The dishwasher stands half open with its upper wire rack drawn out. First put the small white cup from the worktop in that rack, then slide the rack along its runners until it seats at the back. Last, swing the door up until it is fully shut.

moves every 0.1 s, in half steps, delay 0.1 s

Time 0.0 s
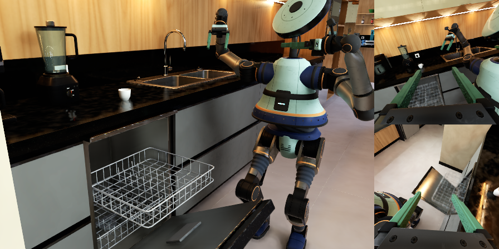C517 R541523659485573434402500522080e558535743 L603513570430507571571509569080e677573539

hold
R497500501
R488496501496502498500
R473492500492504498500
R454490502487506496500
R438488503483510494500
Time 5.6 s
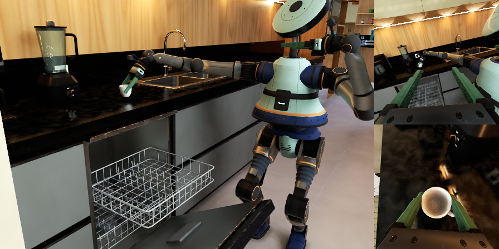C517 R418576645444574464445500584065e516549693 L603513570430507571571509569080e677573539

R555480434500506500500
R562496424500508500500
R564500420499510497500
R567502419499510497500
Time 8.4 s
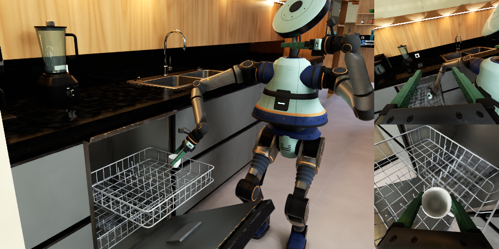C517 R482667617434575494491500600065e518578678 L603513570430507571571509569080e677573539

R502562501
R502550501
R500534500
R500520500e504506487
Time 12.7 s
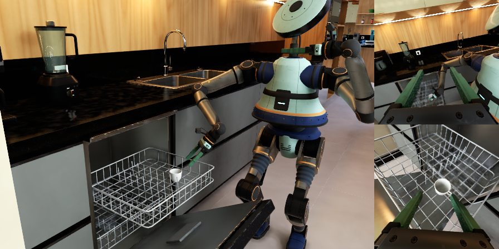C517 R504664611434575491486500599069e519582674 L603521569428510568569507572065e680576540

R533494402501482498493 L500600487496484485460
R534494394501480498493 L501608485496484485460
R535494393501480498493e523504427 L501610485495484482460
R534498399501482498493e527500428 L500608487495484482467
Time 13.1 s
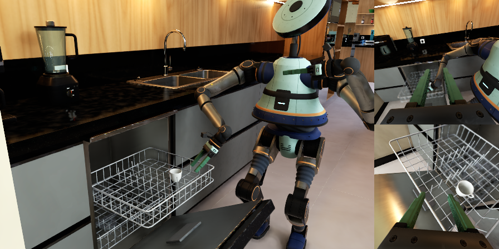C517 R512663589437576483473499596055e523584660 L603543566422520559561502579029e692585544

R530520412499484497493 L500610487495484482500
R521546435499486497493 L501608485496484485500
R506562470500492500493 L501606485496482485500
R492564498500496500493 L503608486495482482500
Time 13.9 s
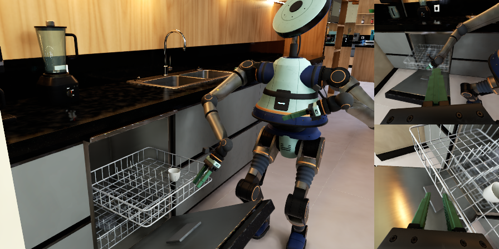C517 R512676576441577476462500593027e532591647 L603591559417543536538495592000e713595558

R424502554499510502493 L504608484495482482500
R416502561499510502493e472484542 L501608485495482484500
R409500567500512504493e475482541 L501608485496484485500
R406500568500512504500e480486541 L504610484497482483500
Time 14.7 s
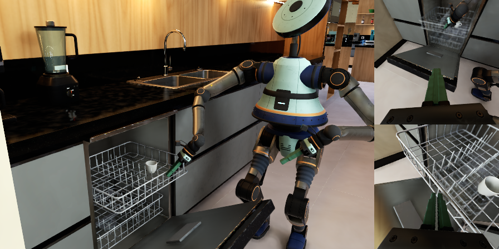C517 R475677602434574485478500598000e523586664 L604640552424564513512494599000e717603568

R411500567501512503500 L504610487495482482500
R412498566501512503500 L503606486495484484500
R420498559500512504500 L503606486496484485500
R427498553500510504500 L502608487496484485500
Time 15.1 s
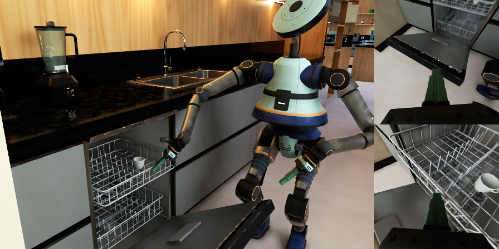C517 R456677616432572491487500599000e522586669 L605664549432573502499496600000e713610574

R440500544499508502500 L502608492497486487500
R450500538499506502500 L498610495496488489500
R462500528501504503500 L496608498498490490500
R471498522501504503500 L494604499497492492500
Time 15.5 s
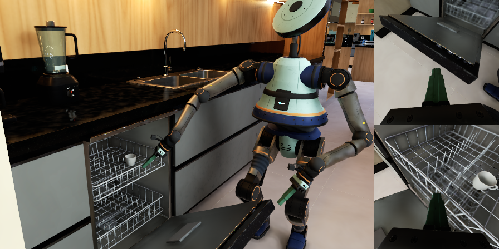C517 R443677626430571494492500600000e523587668 L605688547439579494489499599000e704617580

R479498516 L491606505
R482500513500504500500 L487604509499498497500
R487500509 L485598513
R487500509 L485586513
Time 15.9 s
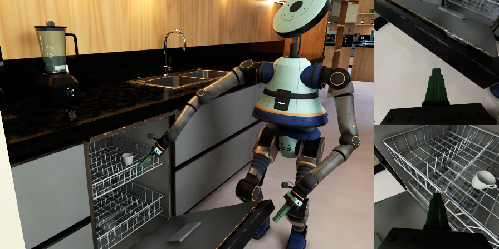C517 R439677628430571496494500600000e524589666 L602711548442581492486500599000e691622583

L482558513
L479532516
L481510515
L486498511
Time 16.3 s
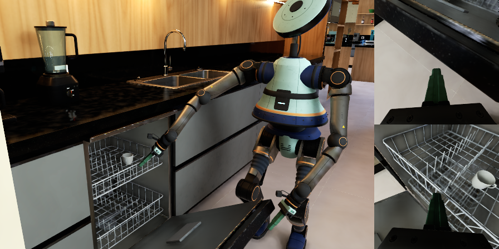C517 R439677628430571496494500600000e524589666 L598721551442581492486500599000e677623584

hold
hold
L500500500
hold
hold
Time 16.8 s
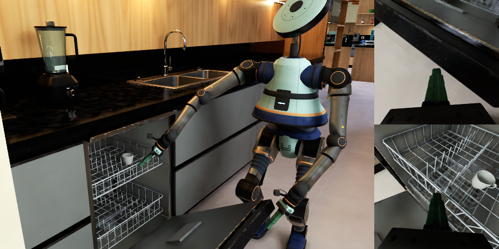C517 R439677628430571496494500600000e524589666 L597720552442581491486500599000e677623584

hold
L499500502e502498492
Le503494481
Le501490476
L497500501502500501500e499490475
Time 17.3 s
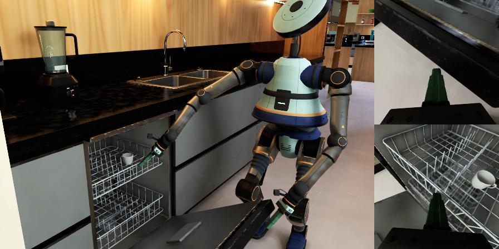C517 R439677628430571496494500600000e524589666 L597720552442581491486500599000e677622582

Le496488476
L501502503e496488476
Le495488478
L498500504e494488477
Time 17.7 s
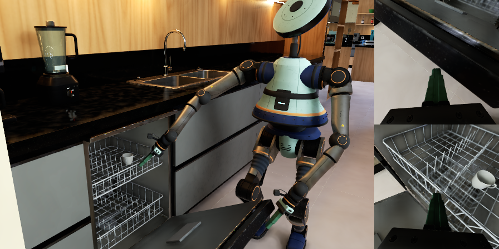C517 R439677628430571496494500600000e524589666 L597720552442581491485500599000e676620577

R496496504 L492492507500502500500e498492486
R507488495501500503500 L481482515e507500499
R525478481e483474516 L471464522502502501500e519508512
R544472466e482468518 L453436532500506504500e528510516
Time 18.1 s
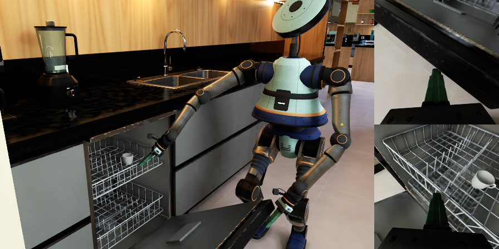C517 R439676628429571496495500600000e523588667 L596719553442581491486501599000e677618574

R550472462500498500500e485472517 L443418539499508506500
R553470460e488476514 L437412542499510506500
R556466459500498500500e491478509 L433408545501510507500
R556468459 L433410545501510507500
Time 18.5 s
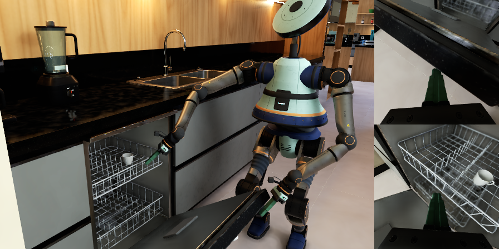C517 R450669620429570496493500600000e519581671 L589705559441580494491500600000e684619575

R555468460501498498500 L433412545499510506500
R557464457 L430412548499510506500
R553460460499498497500 L429412550500510509500e466498492
R551462460 L429416550501510507500e460494491
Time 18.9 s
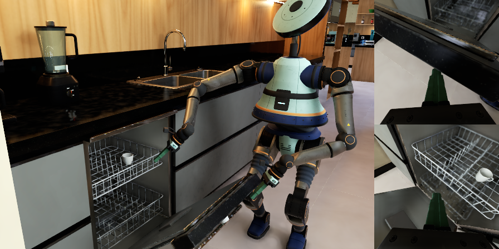C517 R463661611430571495492499600000e518578671 L577687567438579499499500600000e682619575

R550456462501498498500 L428418551501510507500e453496497
R550452462 L424418554501510507500
R547452463501496498500 L426422555501510507500
R545450462 L423424556501510507500
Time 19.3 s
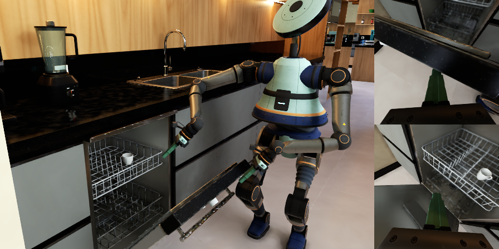C517 R474651603431572494491499600000e517575670 L564671576435576504506500600000e674617573

R545448464499498497500e497478479 L423426556502510505500
R545448464499498497500 L425430557502510505500
R544450466 L430438552502510505500
R545450464501498498500 L436446549502508505500
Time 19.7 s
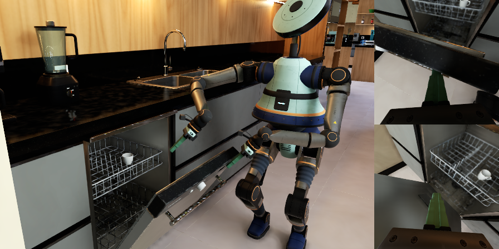C517 R484640595432573492488500599000e517570666 L550657587434574509513500599000e661615575

R544450466501496498500 L449456540502508505500
R546448465 L463466531502506505500e466484501
R547452463501498498500 L490478511502502505500e494484481
R551456460501498498500 L521488486503496504500e527496473
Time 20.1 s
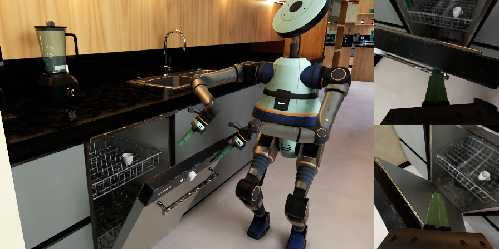C517 R494628587433573491486500599000e517567660 L540650594433574511518501598000e650612576

R556468459501496498500 L554498458502490501500e557508470
R561480454 L577510435501488498500
R561496454498498499500 L582508429500486500500
R561508454498496499500 L584508430501486498500
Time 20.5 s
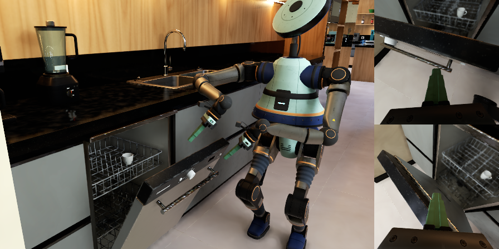C517 R506621578434574489483499599000e520565650 L550649586432573508512500599000e661612569

R560520456500496500500 L584510430499486497500
R560530456e536514446 L584510430499486497500
R559536458500498500500 L577508435499486497500
R555536460500496500500 L562506446501488498500
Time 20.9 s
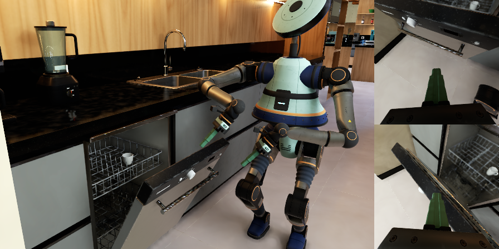C517 R520625568434574488481500598000e527568638 L569650571432574500501500600000e680612564

R542550469500496500500 L550508458501492498500
R525566481 L538504468498494499500
R501574498500498500500 L521502484
R479576514 L507500495500498500500
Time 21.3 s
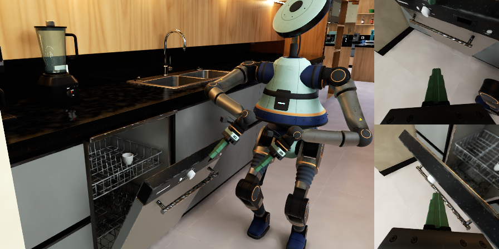C517 R529636562434574487480499598000e535574631 L580651561433574496494500600000e692609562

R464560527
R455534533
R450500538498500499500
R442474541498502499500
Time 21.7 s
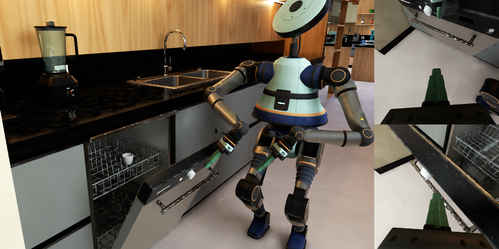C517 R522649567434574487479499598000e533580636 L581651560433574495493500600000e693609562

R428456551502506501500 L500500500
R421452557502508501500
R417454559500508500500e458464562
R411454563501508503500e461460565
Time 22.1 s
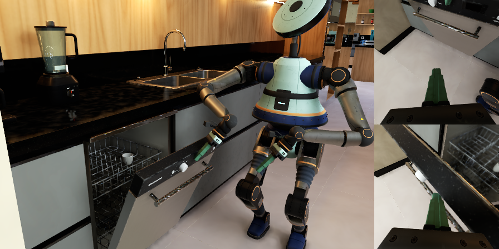C517 R510642575435575487481500598000e524575647 L581651560433574495493500600000e693609562

R407456566501510503500 L500500500
R407458566502510501500
R406462568503510504500
R402466572503510504500
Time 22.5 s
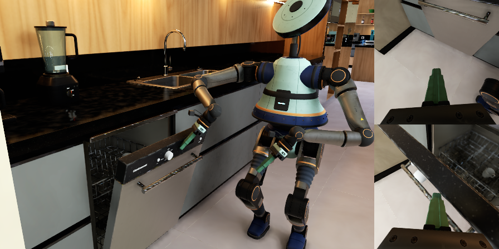C517 R493633588435575490485501599000e517567661 L581651560433574495493500600000e693609562

R403470570501508503500
R403472570501510503500
R410478565
R423484556502506501500e497482537
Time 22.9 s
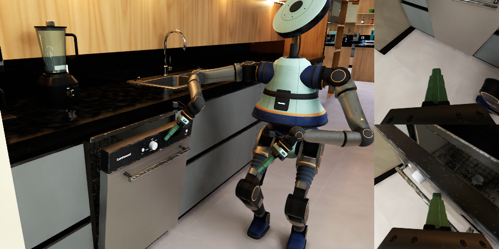C517 R473627602434575493491501600000e515564675 L581651560433574495493500600000e693609562

R436486549502506501500
R447488540501506503500
R461490530501506503500
R473494518
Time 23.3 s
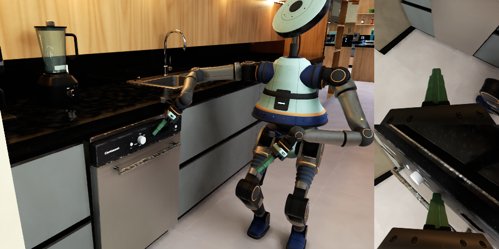C517 R459624612434575496494500600000e514561682 L581652560433574495493500600000e693609562

R480498513
R488498510
R492498507
hold
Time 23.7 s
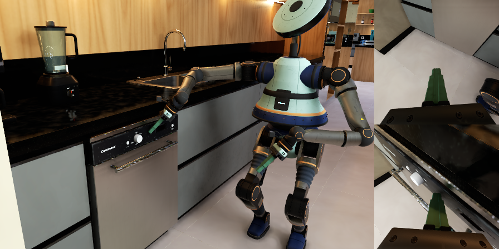C517 R455623614434575496495500600000e514561683 L581652560433574495493500600000e693609562

hold
R513492491502500501540 L500500500500500500540
R538486472503498499540 L500500500500500500540
R568482449502494496540 L500500500500500500540
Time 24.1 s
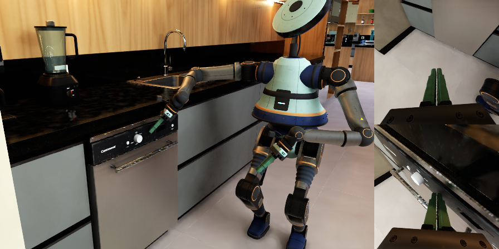C517 R457622613434575497495500600007e514561683 L581651560433574495493500600007e693609562

R578478441500494496540 L500500500500500500540
R578478442500494496540e500492464 L500500500500500500540
R570482450500494496540e500490464 L500500500500500500540
R553488461501494498540 L500500500500500500540
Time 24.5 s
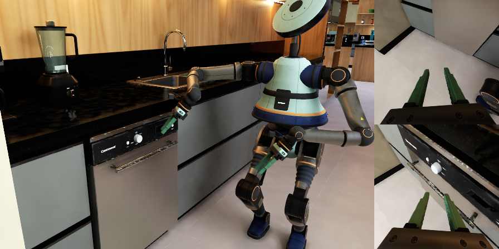C517 R474618601436577494490500599043e514560676 L581651560433574495493500600043e693609562

R538490472501496498533 L500500500500500500533
R521494486
L500500500
R500500500
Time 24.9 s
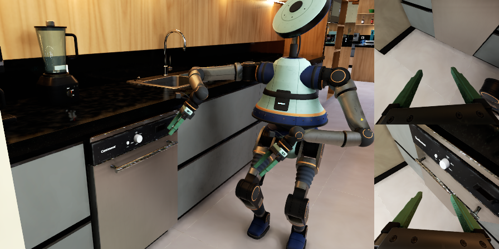C517 R481616596437578492488500599079e514559671 L581652560433574495493500600079e693609562

hold
hold
hold
hold
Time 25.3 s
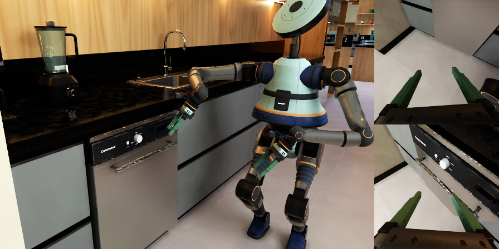C517 R481616596437578492488500599080e514559671 L581651560433574495493500600080e693609562

hold
hold
hold
hold
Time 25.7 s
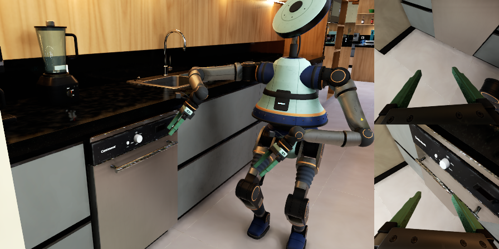C517 R481616596437578492488500599080e514559671 L581651560433574495493500600080e693609562

done
